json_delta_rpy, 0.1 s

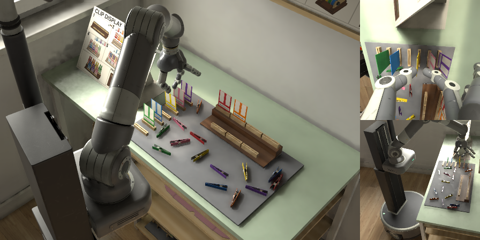R 520 399 141, 0 0 -100, 98 21 0, 12, tips 0 -19 176, 30 124 157, 0 17 178, -30 124 157. Base. Camera -231 -852 1361, 38 61 -69, 84 -54 0

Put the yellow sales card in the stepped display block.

{"arm": {"position": {"x": -1.5, "y": 0.0, "z": -3.2}}}
